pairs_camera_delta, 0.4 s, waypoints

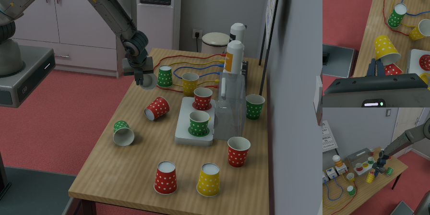R -85 -101 1529, 1 53 85, 100 -9 4, 4. Base. Camera 856, 2 -85 -53

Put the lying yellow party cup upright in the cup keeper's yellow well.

position x=+70 y=-12 z=-65 rotation rx=-22.9 ry=-3.2 rz=-10.0 grip=-4 | base forward=+0 left=+0 turn_left=+0.0
